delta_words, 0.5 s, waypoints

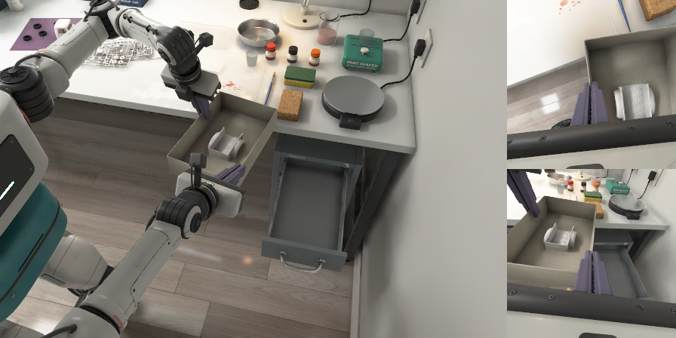R -25 669 559, 36 47 80, 91 0 -41, 2. L -120 678 764, 12 95 29, 91 1 -41, 2. Camera 1519, 1 76 64, 100 -1 0

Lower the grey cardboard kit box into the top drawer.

R right 89 down 91 near 64 cw 16 open 1 L right 150 down 90 near 47 tipnear 1 cw 16 tipright 1 open 1
